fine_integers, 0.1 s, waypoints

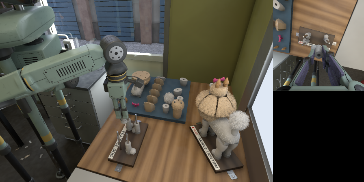R 499 -254 200, 0 1 -100, -16 -99 -1, 21. Base. Camera 538 -744 631, 3 82 -57, 99 -9 -7
49929,-25374,19979,-31237,2578,-16,2064,0,0,0

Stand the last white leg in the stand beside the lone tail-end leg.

48491,-27073,19940,-31028,4632,86,1882,31,-5,-2
